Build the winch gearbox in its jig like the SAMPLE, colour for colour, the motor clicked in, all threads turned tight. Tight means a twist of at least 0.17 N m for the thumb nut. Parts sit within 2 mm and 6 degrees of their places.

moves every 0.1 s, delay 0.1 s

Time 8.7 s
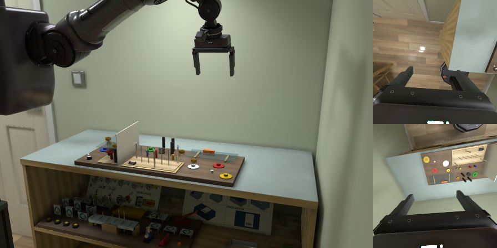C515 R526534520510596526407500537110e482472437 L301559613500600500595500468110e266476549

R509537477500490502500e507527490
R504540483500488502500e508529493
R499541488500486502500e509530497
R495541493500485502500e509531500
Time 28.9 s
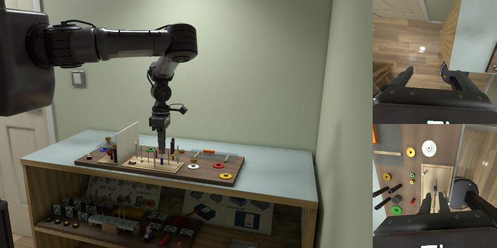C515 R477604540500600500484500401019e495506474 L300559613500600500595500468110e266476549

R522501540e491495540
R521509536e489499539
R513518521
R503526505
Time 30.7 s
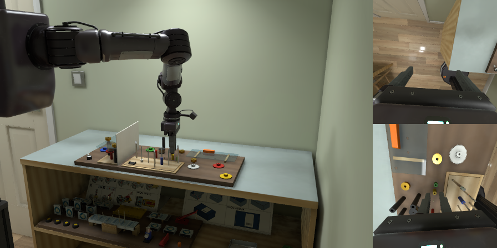C515 R486615557500600500485500401023e491509492 L300559613500600500595500468110e266476549

R500513499500501500500
R500515499
R500513499
hold
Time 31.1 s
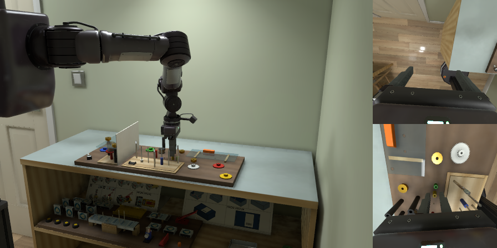C515 R486620557500600500484500401023e490512494 L300559613500600500595500468110e266476549

R499501499
hold
R500500499500500500477
R500500498
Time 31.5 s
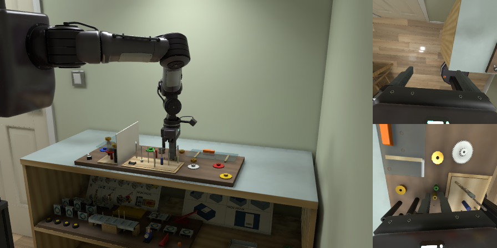C515 R486621557500600500484500401023e490512494 L300559613500600500595500468110e266476548

hold
hold
hold
hold
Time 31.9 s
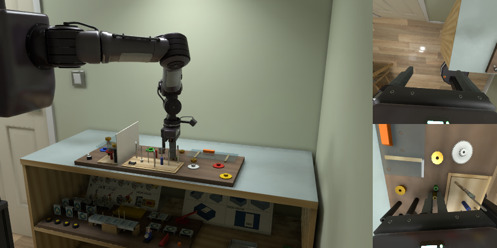C515 R486622557500600500484500401010e490512494 L300559613500600500595500468110e266476549

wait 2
R500491499
R499482499501500501500
R498470498
R496462495
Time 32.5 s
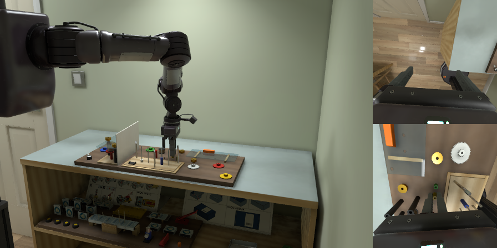C515 R486618557500600500484500401010e491510492 L300559613500600500595500468110e266476549

R489459489e503482488
R482463483
R477476478
R474491475
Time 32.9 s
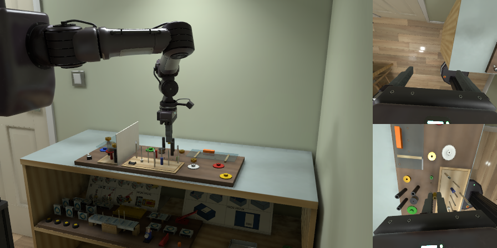C515 R481601553500600501484501401010e493503484 L301559613500600500595500468110e266476549

R476499477
R480503481
R486505487
R492506493
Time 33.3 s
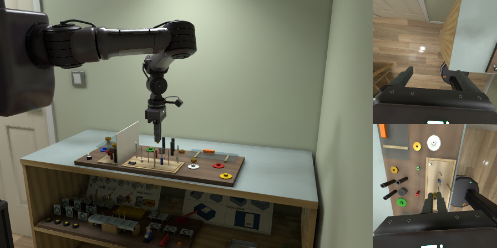C515 R471599543500600501484501401010e495504478 L300559613500600500595500468110e266476549

R497504496
hold
hold
hold
